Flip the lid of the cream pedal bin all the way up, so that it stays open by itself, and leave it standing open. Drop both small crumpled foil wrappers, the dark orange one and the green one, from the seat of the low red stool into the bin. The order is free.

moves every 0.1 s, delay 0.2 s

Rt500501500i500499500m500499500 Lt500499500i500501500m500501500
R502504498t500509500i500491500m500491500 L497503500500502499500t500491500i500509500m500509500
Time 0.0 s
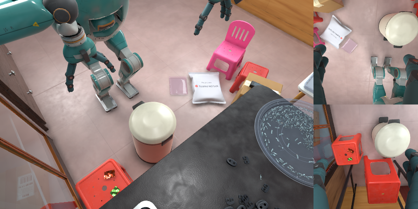C557 R445620354500600499579501562126t500425646i512574647m488574647e373573338 L550606406501600499421500439126t500575645i512426647m488426647e560563479

R504510496500499500500t500512500i500488500m500488500 L492508499499504498500t500488500i500512500m500512500
R508520491500498500500t500511500i500489500m500489500 L483517498499509496500t500489500i500511500m500511500
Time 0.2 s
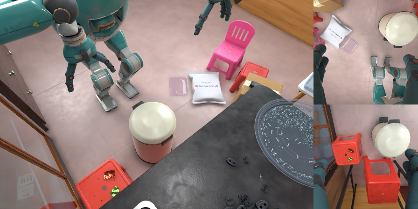C557 R445620353500600499579501562126t500426646i512573647m488573647e373573338 L550606406501600499420500439126t500574646i512427647m488427647e560563479

R512530486500497500500t500508499i500490499m500490499 L473527497498514493500t500491500i500511500m500511500
R515539481500496500500t500507500i500489500m500489500 L466535496497518492500t500493500i500511500m500511500
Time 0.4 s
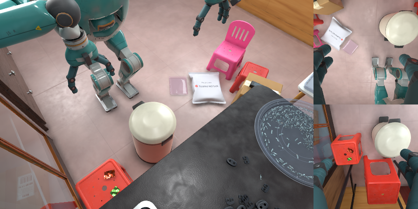C557 R447623352500600499578501562112t500435646i512564647m488564647e374574338 L548608406503600498418501443113t500566646i512436647m488436647e560563479

R517545479500495500500t500506500i500489500m500489500 L462539496497520491500t500494500i500504500m500504500
R519547478500495500500t500506500i500488500m500488500e515519494 L461539495497520490500t500494500i500504500m500504500e498503479
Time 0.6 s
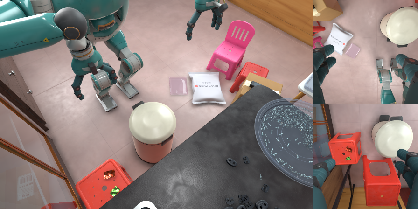C557 R449631349500600499577501564102t500439646i512558647m488558647e375577337 L541615405509600496412506453102t500561646i512441647m488441647e560564478

R519548478500495499500t500507500i500489500m500489500e516519495 L461539495497520491500t500501500i500503500m500503500
R516547477500495499500t500508500i500489500m500489500e515520496 L461539496497520491500t500490501i500513500m500513500
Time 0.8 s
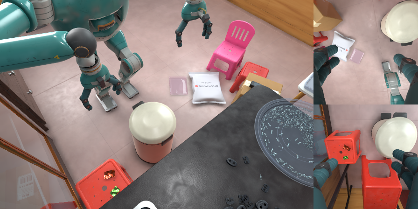C557 R453641344499600500574501567091t500443646i512551647m488551647e378581335 L533624404515599492406512467094t500557646i512445647m488445647e560566475

R512545476500496499500t500508500i500488500m500488500e513520497 L461540497497520491500t500498500i500501500m500501500
R507542472499497499500t500508500i500490500m500490500 L460540496497521490500t500493500i500504500m500504500
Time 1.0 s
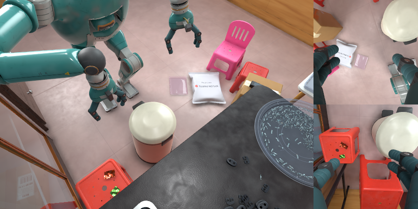C557 R457651339500600500571500570081t500447646i512545647m488545647e382585334 L525632403521597488404518481092t500556646i512447647m488447647e560566469

R499542467499497500500t500509500i500495500m500495500 L460541496497521490500t500502499i500495500m500495500
R493540464t500509500i500496500m500496500 L461540496496520491500
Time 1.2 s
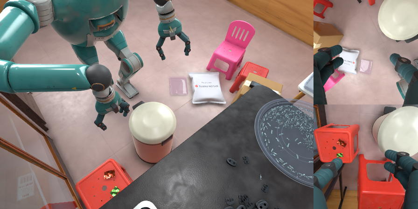C557 R459661334500600500569500572069t500452646i512538647m488538647e385590334 L516641402525595482403525495083t500551647i512452647m488452647e558568461

R490540462500499499500t500510500 L461540496496521491500e474525449
R490538462t500503499i500495499m500495499 L461540495497521490500e468527448
